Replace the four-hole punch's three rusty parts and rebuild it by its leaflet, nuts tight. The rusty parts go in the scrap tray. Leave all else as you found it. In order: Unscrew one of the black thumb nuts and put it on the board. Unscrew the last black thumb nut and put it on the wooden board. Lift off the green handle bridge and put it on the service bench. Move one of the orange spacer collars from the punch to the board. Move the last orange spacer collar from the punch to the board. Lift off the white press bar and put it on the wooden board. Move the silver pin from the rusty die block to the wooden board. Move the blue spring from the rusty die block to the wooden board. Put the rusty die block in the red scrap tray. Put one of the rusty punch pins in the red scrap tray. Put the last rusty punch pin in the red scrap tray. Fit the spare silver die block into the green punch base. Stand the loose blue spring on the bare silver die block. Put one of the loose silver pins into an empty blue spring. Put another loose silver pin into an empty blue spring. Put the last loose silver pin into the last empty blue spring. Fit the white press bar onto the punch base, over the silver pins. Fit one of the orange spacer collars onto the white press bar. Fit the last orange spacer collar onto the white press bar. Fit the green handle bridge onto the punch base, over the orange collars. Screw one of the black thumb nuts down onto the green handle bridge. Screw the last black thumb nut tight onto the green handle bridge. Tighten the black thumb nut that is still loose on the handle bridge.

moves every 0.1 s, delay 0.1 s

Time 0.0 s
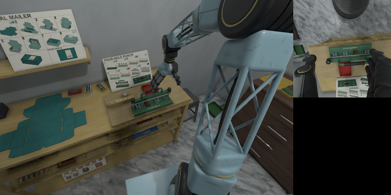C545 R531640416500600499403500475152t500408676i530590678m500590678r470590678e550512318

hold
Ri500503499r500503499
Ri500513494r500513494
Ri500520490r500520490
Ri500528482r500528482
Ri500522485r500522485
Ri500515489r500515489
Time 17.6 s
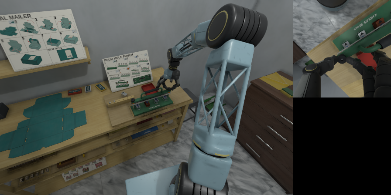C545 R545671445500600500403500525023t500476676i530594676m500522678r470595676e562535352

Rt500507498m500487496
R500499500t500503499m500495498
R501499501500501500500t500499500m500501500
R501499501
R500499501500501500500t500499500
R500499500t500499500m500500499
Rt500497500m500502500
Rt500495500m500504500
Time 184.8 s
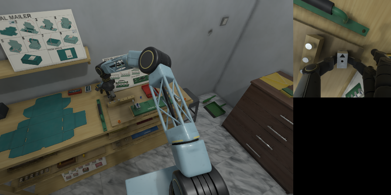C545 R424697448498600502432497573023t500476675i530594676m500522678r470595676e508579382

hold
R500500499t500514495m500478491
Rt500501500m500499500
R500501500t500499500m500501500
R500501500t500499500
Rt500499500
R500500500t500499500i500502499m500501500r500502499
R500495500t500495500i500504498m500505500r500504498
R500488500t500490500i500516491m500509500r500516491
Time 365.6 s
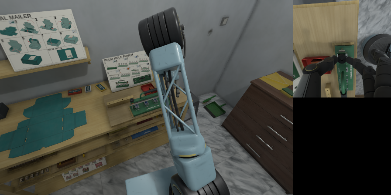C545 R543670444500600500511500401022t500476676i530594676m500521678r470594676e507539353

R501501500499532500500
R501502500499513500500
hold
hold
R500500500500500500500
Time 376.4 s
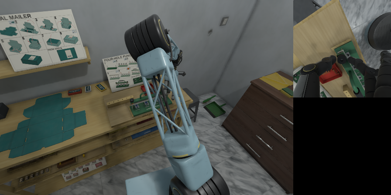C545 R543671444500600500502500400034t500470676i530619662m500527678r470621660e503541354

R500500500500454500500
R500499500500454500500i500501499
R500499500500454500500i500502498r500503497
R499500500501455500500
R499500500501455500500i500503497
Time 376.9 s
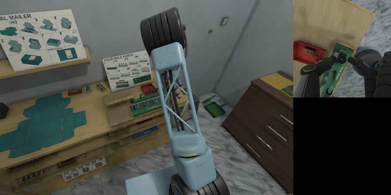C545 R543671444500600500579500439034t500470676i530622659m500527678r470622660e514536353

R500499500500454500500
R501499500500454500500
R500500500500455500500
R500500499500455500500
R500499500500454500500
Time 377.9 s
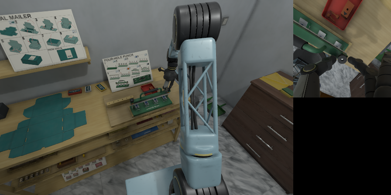C545 R543671444500600500545500589034t500470676i530622659m500527678r470622659e535532352

R500500500500454500500
R501499500500455500500
R501499500500455500500
R500500500500454500500
R500500500500454500500
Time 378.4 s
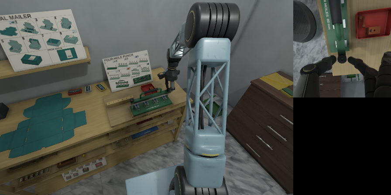C545 R543671444500600500459500591034t500470676i530622659m500527678r470622659e546532351

R500500500500455500500
R500500500500455500500
R500500500500456500500
R500500500500470500500
R500500500500489500500
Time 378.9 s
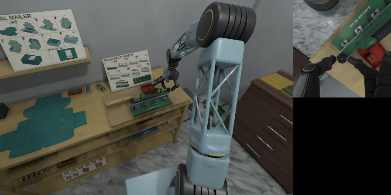C545 R543671444500600500405500530034t500470676i530622659m500527678r470622659e555533352

hold
hold
Rt500501500i500503498m500498500r500503497
R500499499500500500500t500504500m500495500
Rt500505500m500495500
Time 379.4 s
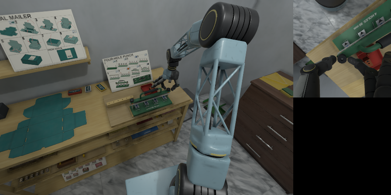C545 R543671444500600500403500526031t500471676i530623658m500526678r470622660e555533351

Rt500505500m500495500r500503497
Rt500505500m500494500
Rt500501500m500499500
Rt500503499i500498501m500494498r500503498
Rt500507497i500493506m500488495r500499501
Rt500509497i500493506m500484494r500494504
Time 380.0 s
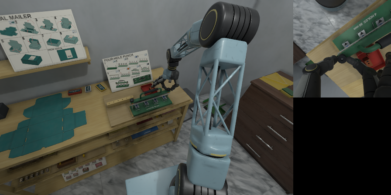C545 R543671444500600500403500526023t500475676i530622659m500522678r470622659e555533351

R500500500500502500500t500509497i500492506r500492506
R500500500500506500500t500509497i500492506r500492506
R500500500500520500500i500492506r500492505
R500500500500536500500i500492505r500492505
R500500500500545500500i500492505r500492505
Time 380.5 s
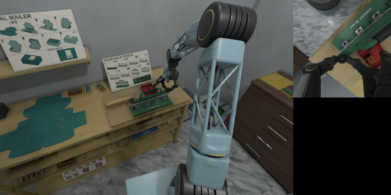C545 R543671444500600500416500554022t500476675i530611668m500522678r470610668e551533351

R500500500500546500500i500492505r500492505
R500500500500546500500i500492505r500492505
R500500500500546501500i500492504r500492504
R500501500500546501500i500493504r500493503
R501501499500546500500i500494503r500495502e485501500
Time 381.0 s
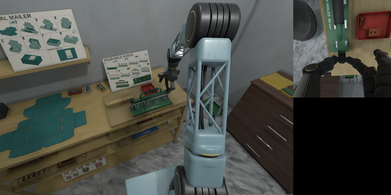C545 R543671444499600500489500599022t500476675i530599674m500522678r470598675e541532352

R500500499500546500500m500485495r500496502
R500500499500545500500
R500501499499545500500
R500501499499546500500
R500501499500546500500
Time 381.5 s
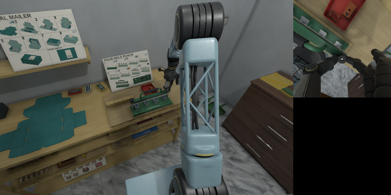C545 R543671444500600500570500572022t500476675i530595676m500522678r470594677e532533352

R500501499500546500500
R500501499500546500500
R500501499500545500500
R500501499500545500500
R500501499499546500500
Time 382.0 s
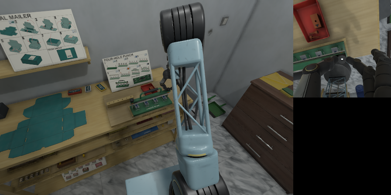C545 R543671444500600501600500492022t500476675i530595676m500522678r470594677e521534352

R500501499499546500500
R500501499500546500500
R500501499500546500500
R500502499499546500500
R500502499499545500500
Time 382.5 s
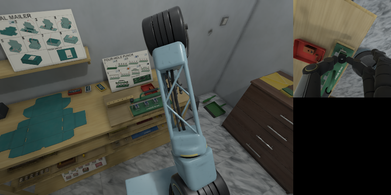C545 R543671444500600500557500418022t500476675i530595676m500521678r470594677e510538353

R500501499500545500500
R500502500500546499500
R500502500499546499500
R500502500499537500500
R500502500500519500500
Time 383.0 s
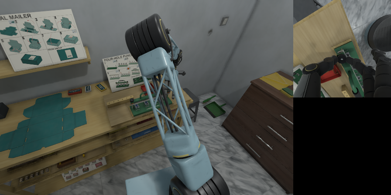C545 R543671444500600500478500402022t500476675i530595676m500521678r470594677e499543354

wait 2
Rt500508498m500488496
Rt500503499m500495499
Rt500499500m500501500
hold
Rt500499500
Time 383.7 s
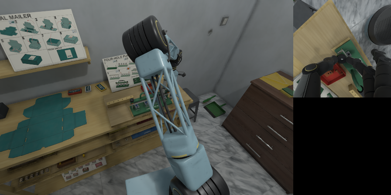C545 R543671444500600500474500404025t500474676i530595676m500523678r470594677e498544354

Rt500499500m500501500
Rt500497500m500502500
Rt500496500m500504500
Rt500496500
Rt500498500i500511494r500511494
Ri500517491r500517491
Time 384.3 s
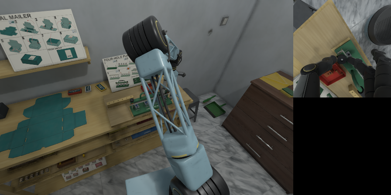C545 R543671444500600500474500403033t500470676i530595676m500527678r470594677e498544354

R500500500500497500500t500501500i500523486r500520488
R500499500500493500500i500516489r500516489
R501499500500478500500i500510492r500514489
R500500500500462500500i500505496r500510492
R500500500500455500500i500503497
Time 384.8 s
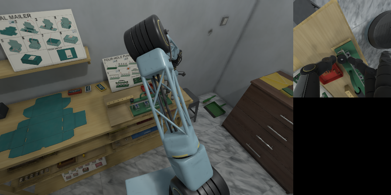C545 R543671444500600500498500400033t500471676i530617664m500527678r470619661e503541354

R500499500500454500500i500505496r500504497
R500499500500454500500i500505496
R500499500500454500500i500508493
R500500500500454500500i500505495
R500500500500454501500i500502498
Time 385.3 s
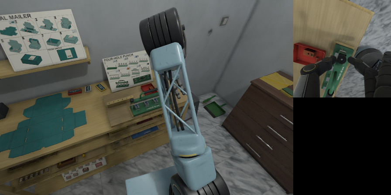C545 R543671444501600500577499436033t500471676i530624658m500527678r470625657e514537353

R500500499500454501500
R500499500500455500500
R500499500501455500500
R500501500500463500500
R501503499500481500500
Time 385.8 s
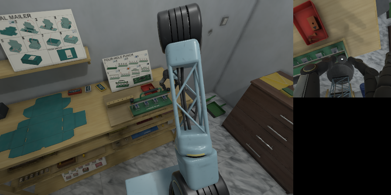C545 R543671444500600500599500517033t500471676i530625657m500527678r470625657e525534352

R499503500
hold
Rt500498501
hold
hold
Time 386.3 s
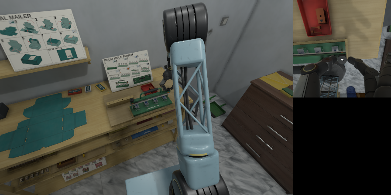C545 R543671444500600500596500527032t500471675i530625657m500527678r470625657e525534352

R500501500t500502501m500496500
R500500499t500504501m500494500
hold
Rt500506500m500499500
R500500500t500502499m500498499
R500501500500502500500t500513495i500497503m500480492r500496503
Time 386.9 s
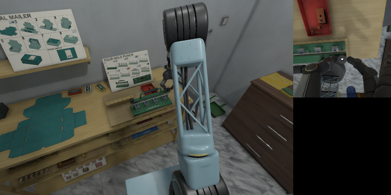C545 R543671444500600500596500526027t500474677i530625657m500525679r470625657e525534352

R501501500500506500500t500524490i500493506m500462482r500493506
R501500500500512500500t500532484i500493506m500451471r500493506
R500500500500516500500i500492506m500453473r500492506
R500500500500518500500t500530486i500492506m500456476r500492506
R500499501500519499500i500492506m500456476r500492506
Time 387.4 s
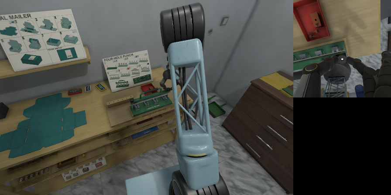C545 R543671444499600500600501504021t500476675i530615665m500521677r470615665e523534352

R500499501500519499500t500531485i500492505m500454474r500492505
R500499501500519500500i500492505r500492505
R501499501500519500500i500492505r500492505
R501499501500519500500i500492505r500492505
R501499501501518500500i500493504r500492505
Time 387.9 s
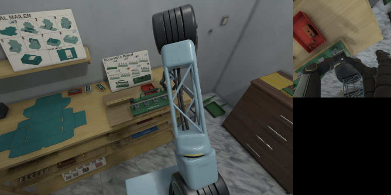C545 R543671444500600500595500469021t500476675i530603673m500521677r470603672e518535353

R501499501501518500500
R501499501500519500500
R501499501500519500500r500499500
R501499501500519500500
R501499500500519500500
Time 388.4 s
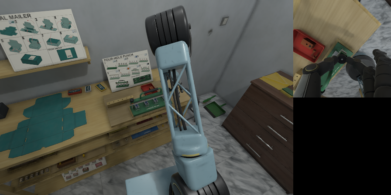C545 R543671444500600500579500439021t500477675i530599675m500520677r470597676e513537353

R501500500500519500500i500499500m500455474r500499500
R501500500500518500500r500498501
R501499500500518500500
R501499500500519500500i500497501r500498501
R501500500500519500500
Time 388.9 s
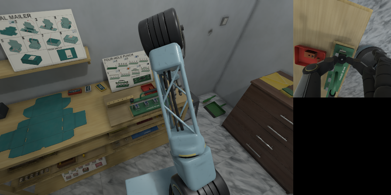C545 R543671444500600500554500416020t500477675i530597675m500520677r470596676e509539353

R501500499500519500500
R500500499500518500500
R500500499500514500500
R501500499500509500500
R501500499500507500500
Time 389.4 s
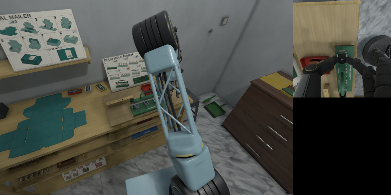C545 R543671444500600500529500404020t500477675i530595676m500520677r470595676e505540353

R501499500500507500500
R501499499500507500500
R501500499500507500500
R501500499500507500500
R501500499500507501500
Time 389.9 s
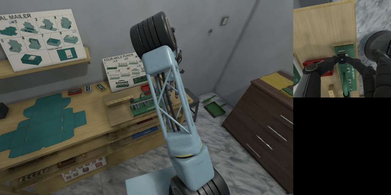C545 R543671444501600500518500402020t500477675i530595676m500520677r470595676e504541354

R501500499500507501500
R501500499500507500500
R500500499500508500500
R500500499500508500500
R500500499500507500500
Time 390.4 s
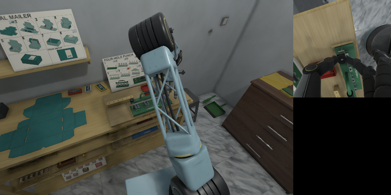C545 R543671444500600500506500400020t500477675i530595676m500520677r470595676e503542354

R500500499500507500500
R501500499500507500500
R501500499500507500500
R501500499500508500500
R501500499500508500500
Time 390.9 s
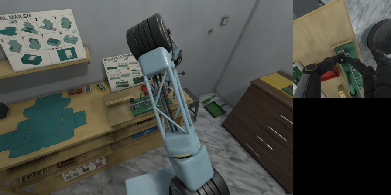C545 R543671444500600500495500400020t500477675i530595676m500520677r470595676e501542354

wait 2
Rt500524490m500465483
R500501499t500508497m500487496
Rt500499500m500500501
Rm500501500
R500501500
Rt500500499m500501499
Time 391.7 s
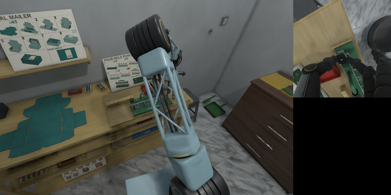C545 R543671444500600500492500400025t500474675i530595676m500522678r470595676e501543354

R500498500t500498500m500502500
R500494500t500494500i500510495m500506500r500510495
R500486500t500493500i500517491m500507500r500517491
R499478499t500495500i500517490m500505500r500521487
R494467497t500499500i500516489r500519487
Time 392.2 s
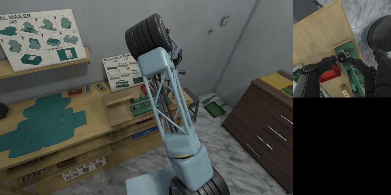C545 R543667444500600500491500400036t500469675i530607670m500528678r470607671e501540352

R487461494500499500500i500514489r500511491
R479471491500492500500i500511491r500509493
R476488490500484500500
R479498492499476500500i500503497
R486499494500470500500i500502499r500505496
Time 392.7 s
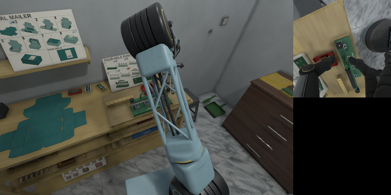C545 R534654440500600500508500400037t500469675i530623658m500529678r470621660e500532341

R489500495500467500500
R489500495500467500500r500502498
R489500496500467500500
R489499496500468500500
R489500495500468500500
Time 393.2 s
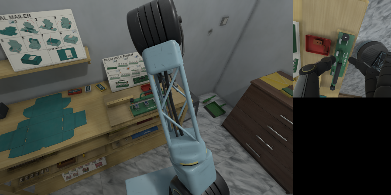C545 R527654438500600500565500424037t500469675i530625657m500529678r470625657e506528338

R488500495500467500500
R489499495500467500500
R490499495500468500500
R489500495500468500500
R489500495500468500500
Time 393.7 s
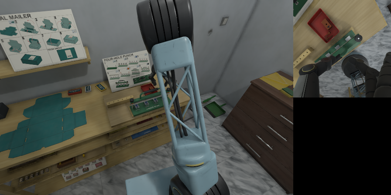C545 R521654435500600500597500477037t500469675i530625657m500529678r470625657e511525336

R490500495500467500500
R489500495500467500500
R489499495500468500500
R489499496500468500500
R490500496499468500500
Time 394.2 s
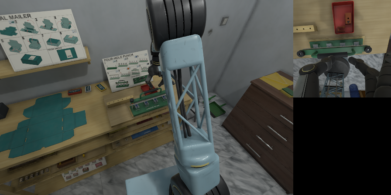C545 R515654432500600501592499539037t500469675i530625657m500529678r470625657e515523334

R489500495499467500500
R489500495500467500500
R489499495500468500500
R489499495500468501500
R489500495500467501500
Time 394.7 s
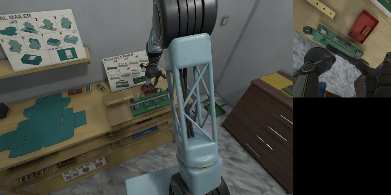C545 R509654430500600500551500586037t500469675i530625657m500529678r470625657e519521333

R489500495500467500500
R489500495500468500500
R489500496500468500500
R490500496500468500500
R489500495500468500500
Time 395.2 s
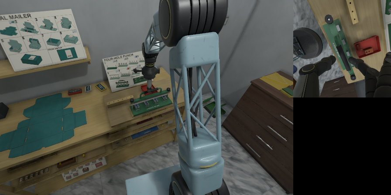C545 R503654427500600500490500599037t500469675i530625657m500529678r470625657e522521333

R489500495500467500500
R489499495500467500500
R490499496500468500500
R489500495500468500500
R489500495500468500500
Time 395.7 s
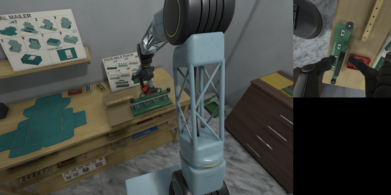C545 R497654425500600500433500574037t500469675i530625657m500529678r470625657e526520333

R489500495500467500500
R490500496500469500500
R494500497500482500500
R498500499500495500500
hold
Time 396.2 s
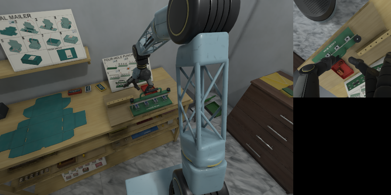C545 R492654423500600500406500535037t500469675i530625657m500529678r470625657e528520333

hold
R496500498500486500500
R491500496500472500500
R489500495500467500500
R489500495500467500500
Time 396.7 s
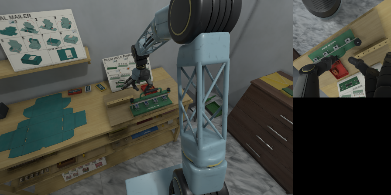C545 R490654422500600500400500508037t500469675i530625657m500529678r470625657e529520334

R489500495500467500500
R489500495500468500500
R489500495500468500500
R489500495500467500500
R489500496500467500500
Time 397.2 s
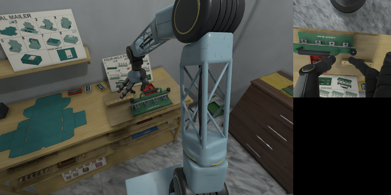C545 R484654419500600500415500447037t500469675i530625657m500529678r470625657e532521336

R489500496500468500500
R490500496500468500500
R489501495500467500500
R490503495500467500500
R490506495500468500500
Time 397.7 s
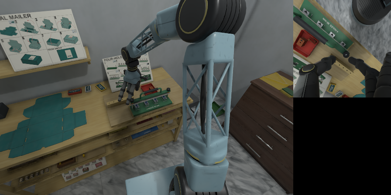C545 R478654417500600500463500407037t500469675i530625657m500529678r470625657e535523339

R492507496500468500500
R493508497500468500500
R494509498500467500500
R496511498500467500500
R498511499500469501500
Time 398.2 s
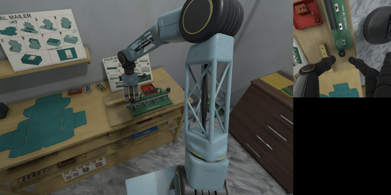C545 R474659415501600500526500403037t500469675i530625657m500529678r470625657e540527345

R499512499500472501500
R499514500500482500500
R499515500500492500500e504508511
R500510500e504505507
Re502502502
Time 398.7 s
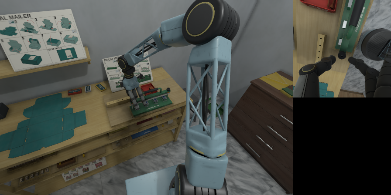C545 R473666415500600500558500419037t500469675i530625657m500529678r470625657e543531351

hold
hold
hold
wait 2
R500504500t500502501m500498501
R499508500t500504499i500499501m500492498r500498502
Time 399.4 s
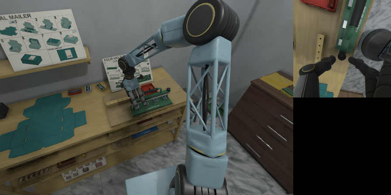C545 R473667415500600500558500418037t500469675i530625657m500529678r470625657e543531351

R499510500t500500501i500499500m500499500r500500499
R500508500t500503500m500495499r500499500
R501505500t500500501i500501499m500503501r500501499
Ri500505496
Rt500499500i500505496
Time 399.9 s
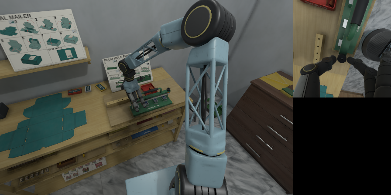C545 R473671415500600500558500418031t500471676i530621661m500525677r470624657e543533353

hold
Rt500502500m500499500
Rt500505500m500496500
hold
Rt500505500m500496500
Rt500500499m500496500
